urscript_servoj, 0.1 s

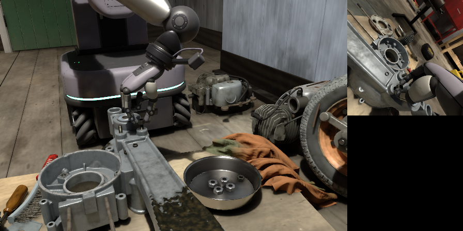R joints 96 1 48 64 97 89 -30, 537 -56 219, 0 0 -100, -3 -100 0, 4, tips 13 27 104, 13 51 105, 5 37 62, -8 34 55. Torso joints 157. Camera 1096 -178 465, -87 30 -39, 34 94 -4
servoj([1.6834, 0.0191, 0.8458, 1.1121, 1.6907, 1.5448, -0.5269])
rq_move(243)
set_thumb([0.013, 0.027, 0.104])
set_index([0.013, 0.051, 0.105])
set_middle([0.005, 0.037, 0.062])
set_ring([-0.008, 0.034, 0.055])
set_torso([0.157])

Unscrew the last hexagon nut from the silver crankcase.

servoj([1.7323, 0.0563, 0.8231, 1.2531, 1.6024, 1.4595, -0.6018])
rq_move(255)
set_thumb([0.014, 0.032, 0.102])
set_index([0.014, 0.046, 0.103])
set_middle([0.005, 0.037, 0.060])
set_ring([-0.008, 0.034, 0.054])
